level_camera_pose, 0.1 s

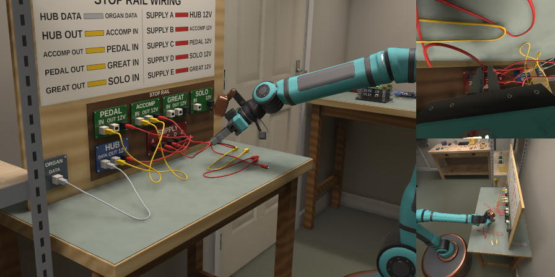R 27 428 1513, -76 65 2, -4 -1 -100, 11. Base. Camera 1374, 0 27 96, 100 -1 0
R507607628424565502496499400011 B500500500

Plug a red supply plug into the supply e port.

R503607631426565519475500403000
